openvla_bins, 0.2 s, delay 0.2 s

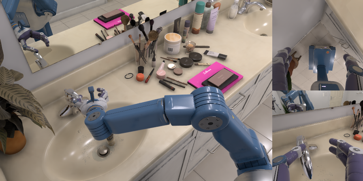R -180 19 902, -29 -37 88, 95 -23 22, 58, tips 0 -39 145, 12 37 146, -12 37 147. L -75 394 530, 1 70 71, 7 -71 70, 126, tips 0 75 145, 12 -74 147, -12 -74 147. Camera 1617, -1 -71 -71

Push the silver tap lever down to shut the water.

128 130 128 128 128 128 116 128 128 128 128 128 128 128 128 128 128 128 128 128 128 128 255 128 128 128 128 128 128 128 128 128
